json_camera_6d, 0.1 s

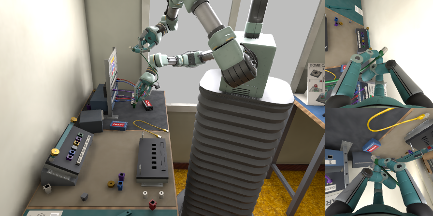R -130 -55 1227, -42 89 -15, 27 -4 -96, 15, tips 0 28 101, 8 2 146, -9 2 146. L -118 -264 997, -65 64 -41, -25 -69 -68, 15, tips 0 -28 101, 10 -3 147, -8 -2 146. Base. Camera 697, 5 -88 -48
{"right": {"position": [-0.130, -0.055, 1.227], "rotation": [0.866, 0.445, 0.228, 0.272, -0.036, -0.962], "gripper": 0.015, "thumb": [0.000, 0.028, 0.101], "index": [0.008, 0.002, 0.146], "middle": [-0.009, 0.002, 0.146]}, "left": {"position": [-0.118, -0.264, 0.997], "rotation": [0.717, 0.339, -0.609, -0.252, -0.689, -0.680], "gripper": 0.015, "thumb": [0.000, -0.028, 0.101], "index": [0.010, -0.003, 0.147], "middle": [-0.008, -0.002, 0.146]}, "base": [0.000, 0.000, 0.000]}

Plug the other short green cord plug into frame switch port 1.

{"right": {"position": [-0.130, -0.055, 1.227], "rotation": [0.866, 0.445, 0.228, 0.272, -0.036, -0.962], "gripper": 0.018, "thumb": [0.000, 0.028, 0.099], "index": [-0.011, 0.003, 0.136], "middle": [0.011, 0.003, 0.136]}, "left": {"position": [-0.118, -0.264, 0.997], "rotation": [0.717, 0.339, -0.609, -0.251, -0.688, -0.680], "gripper": 0.000, "thumb": [0.000, -0.028, 0.101], "index": [0.001, -0.002, 0.143], "middle": [0.000, -0.002, 0.142]}, "base": [0.000, 0.000, 0.000]}
